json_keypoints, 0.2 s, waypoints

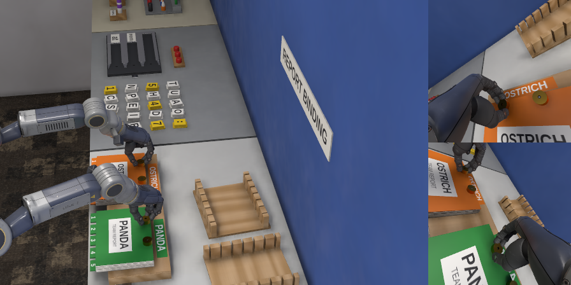R 509 -102 933, 1 1 -100, 77 64 1, 15, tips 12 30 124, 22 60 126, 6 61 125, -10 43 56, -22 42 51. L 507 158 933, 1 5 -100, -94 -34 -2, 16, tips 17 -31 124, 24 -63 125, 8 -61 125, -10 -43 56, -22 -42 51. Base. Camera 520 -1451 2135, 11 81 -58, 99 -14 0
{"right": {"points": [508.2, -103.4, 1052.6, 495.6, -113.3, 932.3, 522.9, -90.6, 932.9], "thumb": [11.9, 30.1, 124.2], "index": [21.9, 60.0, 125.6], "middle": [5.8, 61.1, 125.4], "ring": [-10.0, 43.1, 56.0], "little": [-21.9, 41.9, 50.9]}, "left": {"points": [506.0, 151.6, 1052.4, 489.9, 151.8, 932.1, 523.7, 163.9, 933.0], "thumb": [16.7, -31.1, 124.3], "index": [24.0, -62.5, 125.1], "middle": [7.7, -61.5, 125.4], "ring": [-9.8, -42.7, 56.2], "little": [-21.7, -41.6, 50.9]}, "base": [0.0, 0.0, 0.000]}

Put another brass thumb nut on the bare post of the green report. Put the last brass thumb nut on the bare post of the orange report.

{"right": {"points": [508.4, -103.3, 1053.0, 500.4, -105.7, 932.9, 519.8, -100.1, 933.2], "thumb": [18.0, 65.0, 109.4], "index": [19.9, 40.1, 117.3], "middle": [5.0, 43.8, 116.9], "ring": [-10.2, 43.1, 55.6], "little": [-21.3, 41.0, 51.4]}, "left": {"points": [502.8, 152.8, 1052.4, 496.1, 158.5, 932.3, 516.6, 157.0, 932.8], "thumb": [19.6, -64.2, 110.2], "index": [20.8, -43.6, 117.2], "middle": [5.9, -46.0, 117.7], "ring": [-10.0, -42.6, 56.0], "little": [-21.2, -41.2, 51.2]}, "base": [0.0, -0.1, 0.000]}
